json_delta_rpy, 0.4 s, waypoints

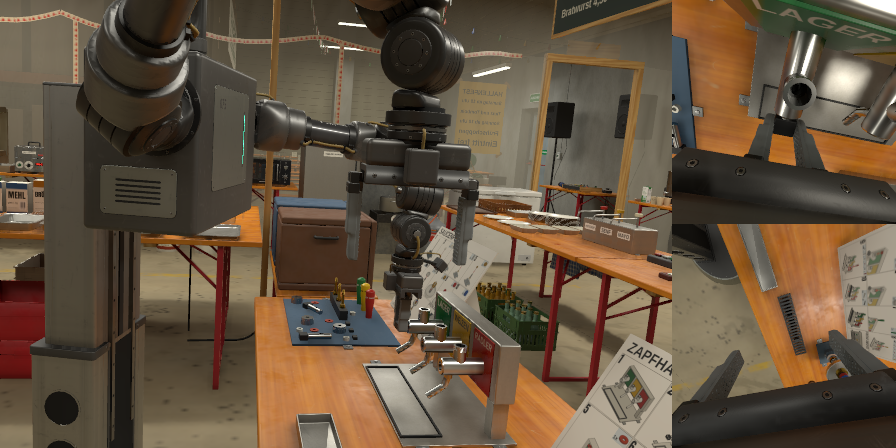R 437 -360 1170, 0 0 -100, 99 17 0, 110. L 464 230 896, -2 0 -100, 24 -97 0, 25. Base. Camera 409 -989 1287, -8 99 -15, 99 9 7

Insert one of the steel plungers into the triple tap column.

{"right": {"position": {"x": -0.4, "y": 0.1, "z": -0.5}, "rotation": {"roll": 0.0, "pitch": 0.1, "yaw": 0.5}}, "left": {"position": {"x": 6.5, "y": 2.0, "z": 0.8}, "grip": 0.35}, "base": {"forward": -0.1, "left": 0.0, "turn_left": -0.1}}
